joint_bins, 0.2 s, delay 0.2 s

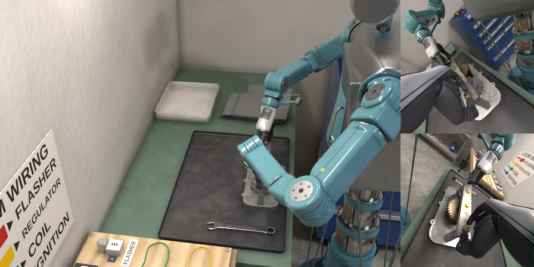R joints 32 46 -58 121 53 -59 -9, 342 -105 106, 0 -2 -100, 36 93 -2, 11, tips 18 28 106, 18 65 108, 6 44 67. L joints 49 46 -73 111 80 -56 -41, 340 107 106, 0 1 -100, 9 100 1, 11, tips 18 -29 107, 18 -64 107, 7 -44 69. Torso joints 393. Base. Camera 291 1300 1089, 17 -82 -56, -98 -18 -3

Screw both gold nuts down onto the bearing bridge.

151 107 116 94 166 85 41 26 128 128 128 128 128 127 128 128 129 92 114 147 151 41 96 229 28 128 128 128 128 128 128 128 128 129 128 128 128 128
